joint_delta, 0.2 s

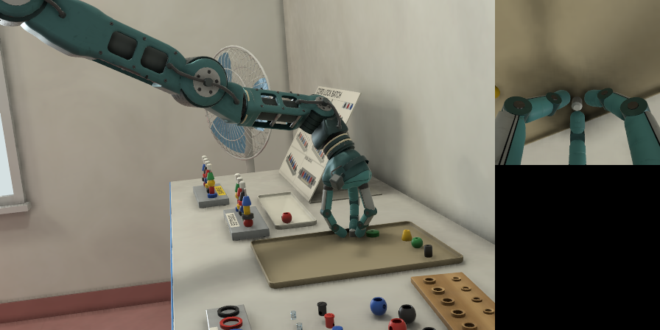R joints -12 54 24 -42 -71 -90, 649 48 801, 3 0 -100, -42 91 -1, 21, tips 0 -19 152, 16 9 152, -16 9 152. Torso joints 661. Base. Camera 182 -1030 1163, 23 96 -18, 96 -25 -9

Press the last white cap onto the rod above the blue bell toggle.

R500499502500499500498t500503500i498499500m502499500 B500500500
